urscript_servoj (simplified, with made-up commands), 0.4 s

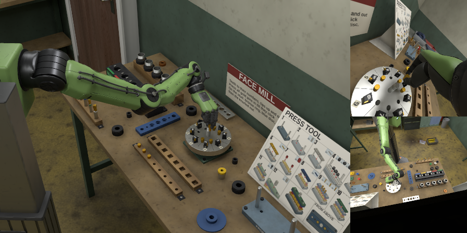R joints 25 48 50 -109 109, 321 -659 941, -18 -6 -98, -80 -57 18, 2, tips 15 35 124, 16 58 126, 7 45 63, -10 42 56. Torso joints 802. Base. Camera -1044 -579 2063, 78 3 -62, 4 -100 -1
servoj([0.4390, 0.8441, 0.8769, -1.8997, 1.9046])
rq_move(251)
set_thumb([0.015, 0.035, 0.124])
set_index([0.016, 0.058, 0.126])
set_middle([0.007, 0.045, 0.063])
set_ring([-0.010, 0.042, 0.056])
set_torso([0.802])
set_base([0.000, 0.000, 0.0000])

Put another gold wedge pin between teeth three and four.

servoj([0.7316, 0.8659, 0.3801, -1.6279, 1.9082])
rq_move(255)
set_thumb([0.017, 0.050, 0.118])
set_index([0.019, 0.043, 0.119])
set_middle([0.007, 0.044, 0.063])
set_ring([-0.010, 0.041, 0.056])
set_base([0.000, 0.000, -0.0001])
